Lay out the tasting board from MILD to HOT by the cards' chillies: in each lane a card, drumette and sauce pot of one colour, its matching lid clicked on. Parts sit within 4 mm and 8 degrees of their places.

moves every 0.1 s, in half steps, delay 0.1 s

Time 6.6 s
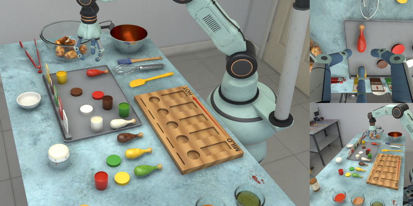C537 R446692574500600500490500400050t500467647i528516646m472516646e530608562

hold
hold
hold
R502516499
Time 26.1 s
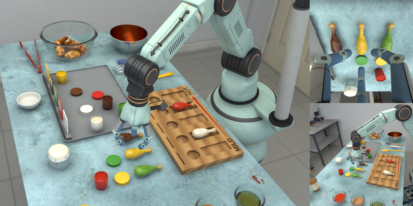C537 R493698460492600497490496401050t500467646i529516647m471517646e552602522

R497532497
R497536499
R498530501
R498526501
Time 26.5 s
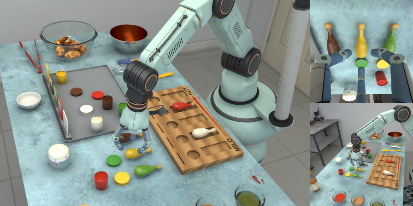C537 R493703459492600497490496401050t500467646i529516647m471517646e551603521

R500526500t500505500i495497499m504498500
R500524500
R500522500i495497500
R500512500t500505500i496498500m504498500
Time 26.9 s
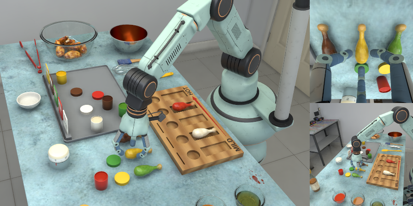C537 R493709460492600497490496401044t500470646i526515646m474515646e549605519

Rt500504500i496498500m504498500
Rt500504500i496498500m504498500
R500500500t500505500i496498500m504498500
Rt500499500i501500500m504498500
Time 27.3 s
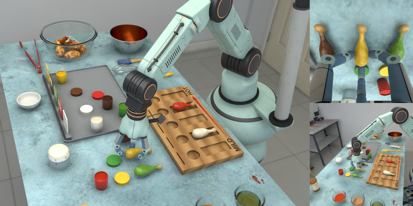C537 R493710460492600497490496401035t500475647i522513647m478513646e549606519

Rt500502499i497498499m502498499
Rt500506498i492495497m507495497
Rt500509497i489494495m508495496
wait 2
R503478501
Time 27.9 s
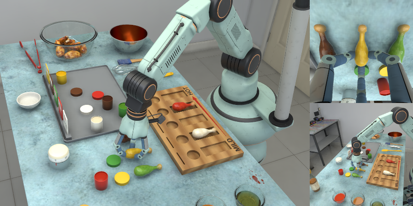C537 R493710460492600497490496401031t500476646i520512646m480512646e549606519

R507454506
R523434519
R539426534
R557434551i491494496m509496496
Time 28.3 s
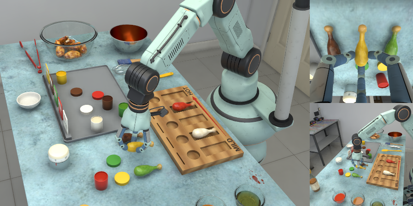C537 R495702461492600496490496401031t500476646i520512646m480512646e552601523

R569454561t500509496i490493495m511495495
R578472566t500510496i489492495m512494495
R579488570i488492495
R582496571i487492494
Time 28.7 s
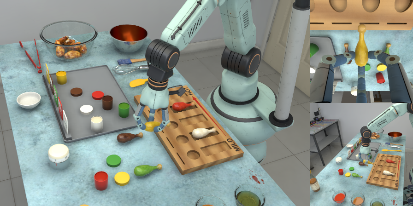C537 R509691473491600496490495401030t500477646i520512646m480512646e565590537

R582500571m511493495
R579506570502498499500t500510496
R579514570
R575528565
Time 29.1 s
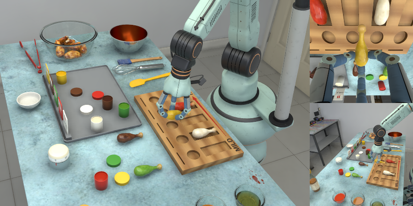C537 R527691489491600496491495401030t500477646i520512646m480512646e578584552

R568540559
R543542539
R521538520t500508496i489493495m509495496
R507524506t500507497i491494496m508496497
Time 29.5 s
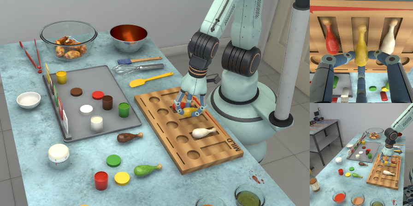C537 R540698501491600496491495401030t500477646i520512646m480512646e586583561

Rm507496497
R500500500
hold
R499502498
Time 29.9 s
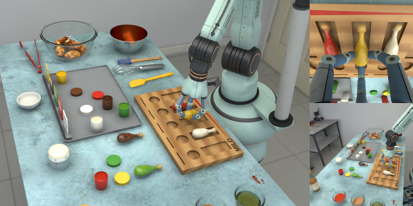C537 R541701502492600496491496400031t500477646i521512646m480512646e585583560

R499512498
R498522501
R498524501
R498520501t500505499i494496498m506497498
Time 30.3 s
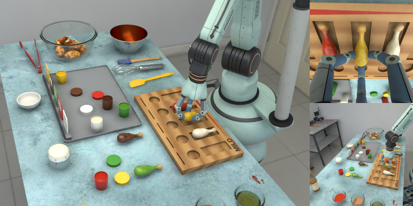C537 R541704502492600497491496400031t500477646i521512646m480512646e583583558

R500512500t500502499i498499499m502499499
Rt500499500i501501500m499501500
Rt500497500i503502500m497502500
Rt500495500i504502500m496502500
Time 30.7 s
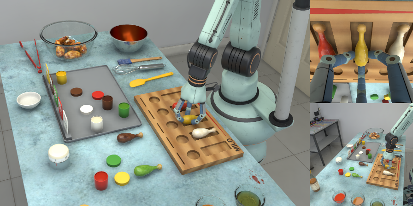C537 R541706502492600496491496400033t500476646i521512646m479512646e582583556

Rt500494500i505503500m495503500
Ri504502500
Rt500498500
hold
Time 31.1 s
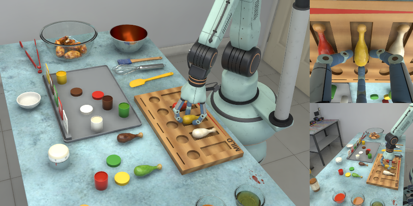C537 R541706502492600496491496400044t500470646i526515646m475515646e582584556

hold
R496480500
R487460499t500496500i503502500m496502500
R462450496
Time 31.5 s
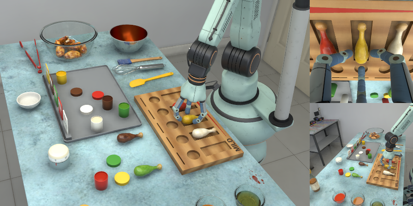C537 R540704501492600497491496400046t500469646i527515646m474516646e583583557

R436448491501500497500
R415460486
R404472484501500497500
R402486487501502497500
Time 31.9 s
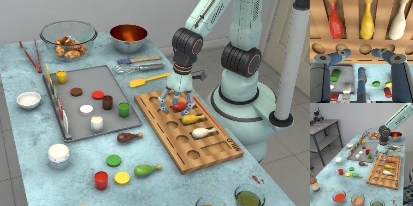C537 R525694500494600497491496400053t500465646i530517646m470518646e582584555

R398494486501502497500
R397500485
R397504485502500499500
R401504488502500499500
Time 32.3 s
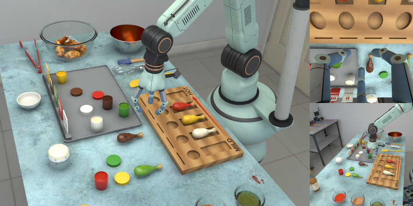C537 R503693497496600498490498401053t500465646i530517646m470518646e569587545

R399504488501502497500
R398504486
R399506484502500499500
R400506486502500499500
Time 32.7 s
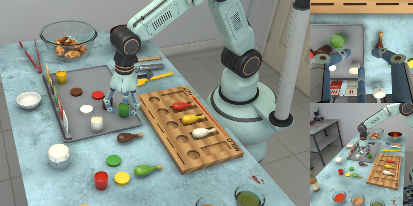C537 R481694494499600499489499401054t500465646i530517646m470518646e553595537

R407504487
R430502491500500500500
R452502493
R477502496
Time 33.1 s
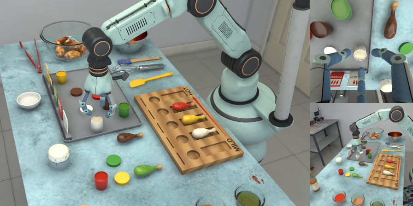C537 R463695492500600500489500401054t500465646i530517646m470518646e539607531

R493500498
hold
hold
R500518500
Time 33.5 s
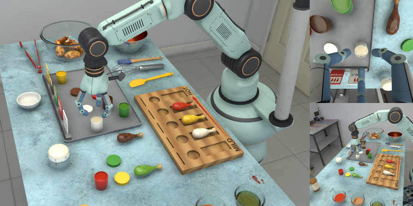C537 R461695492500600500489500401054t500465646i530517646m470518646e536609531

R501534502
R499540503
R498538501t500504500i496498500m503498500
R500534500
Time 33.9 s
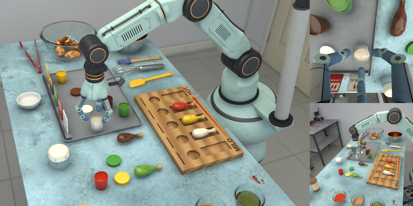C537 R461702492500600500489500401053t500465646i530517646m470518646e535610530

R500528500t500504500i496498500
R500516500t500504500i496497500m503498500
R500506500t500504500i496497500m503498500
Rt500504500i496498500
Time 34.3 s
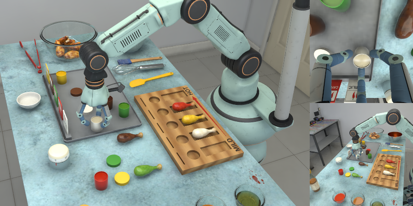C537 R461707492500600500489500401044t500471646i525515646m473515646e534612529

Rt500504500i496498500m503498500
Rt500504500i496498500m503498500
Rt500499500i500499500m503498501
Rt500501500i498499499m501500500
Rt500505498i493496497m505497498
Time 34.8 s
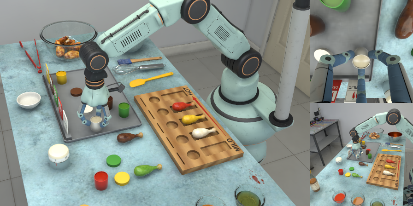C537 R461707492500600500489500401037t500474647i522513647m476514647e534612529

Rt500510497i488493495m510495496
Rt500509497i490494496m509495496
R500496500
R504480500t500507497
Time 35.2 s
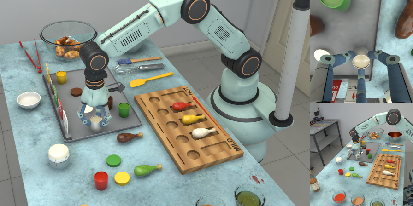C537 R461707492500600500489500401035t500475646i521513646m477513646e534612529

R510458498
R530438495i491494496
R552428490
R575438488t500509497i489493495m510494496
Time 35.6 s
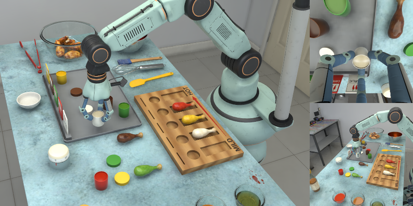C537 R464698491500600500489500401035t500475646i521513646m477513646e538608531

R590454484t500510496i487492494m511493495
R597472483m512493495
R600484482501500497500
R604494480
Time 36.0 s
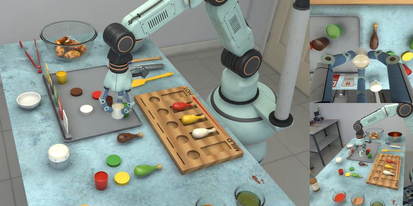C537 R483688488499600500489500401034t500475646i521513646m477513646e552597534

R606498480
R602502481
R605504482
R602508481
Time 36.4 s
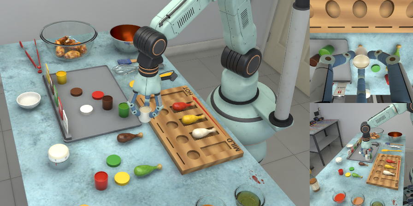C537 R505687483499600500489500401034t500475646i521513646m477513646e564590539

R600516482
R597528483
R586538483
R556542489
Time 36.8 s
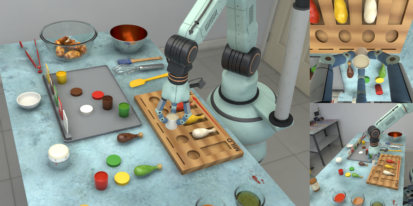C537 R527691479499600500489500401034t500475646i521513646m477513646e572587543

R526536494
R508522499t500508497i490493495m510494496
Rt500506498i492494497m508495497
R500500500
